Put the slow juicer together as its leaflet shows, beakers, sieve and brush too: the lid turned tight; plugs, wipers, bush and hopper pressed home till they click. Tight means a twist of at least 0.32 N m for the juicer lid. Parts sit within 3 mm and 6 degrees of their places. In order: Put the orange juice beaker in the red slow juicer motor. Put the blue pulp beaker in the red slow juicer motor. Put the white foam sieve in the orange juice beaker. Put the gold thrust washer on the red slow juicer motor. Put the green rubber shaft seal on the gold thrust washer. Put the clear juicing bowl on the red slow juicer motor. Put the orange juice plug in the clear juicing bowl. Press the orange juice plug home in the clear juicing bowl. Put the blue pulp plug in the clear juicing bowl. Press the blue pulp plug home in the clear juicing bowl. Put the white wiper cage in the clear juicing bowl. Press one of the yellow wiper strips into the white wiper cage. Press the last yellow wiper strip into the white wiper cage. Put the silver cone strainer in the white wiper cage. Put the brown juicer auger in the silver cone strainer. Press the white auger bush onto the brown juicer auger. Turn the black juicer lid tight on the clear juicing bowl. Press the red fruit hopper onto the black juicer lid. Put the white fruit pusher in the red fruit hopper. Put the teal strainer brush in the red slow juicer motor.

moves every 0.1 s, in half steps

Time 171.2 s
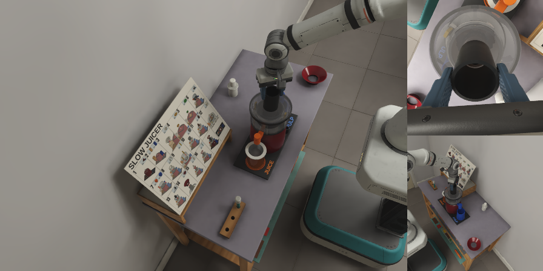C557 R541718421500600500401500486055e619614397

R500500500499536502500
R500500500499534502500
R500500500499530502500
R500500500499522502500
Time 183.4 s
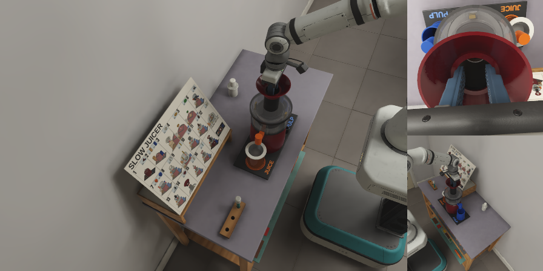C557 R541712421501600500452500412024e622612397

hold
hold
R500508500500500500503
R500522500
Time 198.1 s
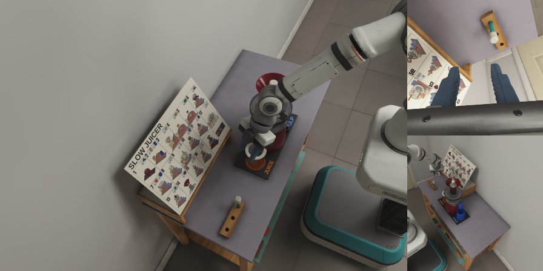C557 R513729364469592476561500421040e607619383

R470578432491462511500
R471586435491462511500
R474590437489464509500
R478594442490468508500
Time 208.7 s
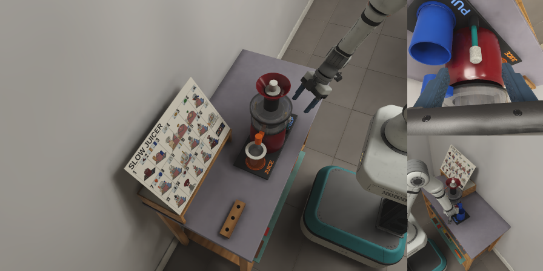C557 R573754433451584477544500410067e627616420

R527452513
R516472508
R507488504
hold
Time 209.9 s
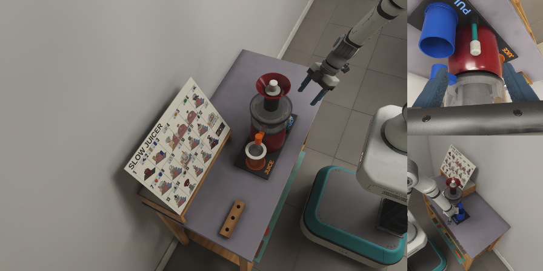C557 R578745436452584477544500410070e634613415

done
